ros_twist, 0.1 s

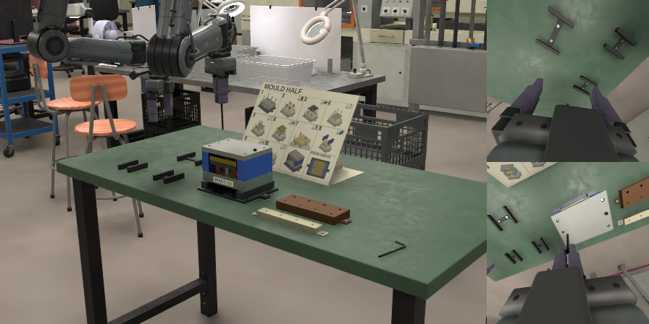R 252 -127 269, 0 0 -100, -25 -97 0, 8. L 301 200 170, 0 0 -100, -94 -34 0, 94. Base. Camera -1060 -1389 622, 71 64 -29, 66 -75 -2

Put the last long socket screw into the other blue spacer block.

right_twist: {linear: {x: 0.002, y: 0.031, z: -0.050}, angular: {x: 0.02, y: 0.00, z: 0.23}}
right_gripper: {position: 0.000}
left_twist: {linear: {x: 0.000, y: 0.000, z: 0.000}, angular: {x: 0.00, y: 0.00, z: 0.00}}
left_gripper: {position: 0.094}
cmd_vel: {linear: {x: 0.000, y: 0.000}, angular: {z: 0.00}}
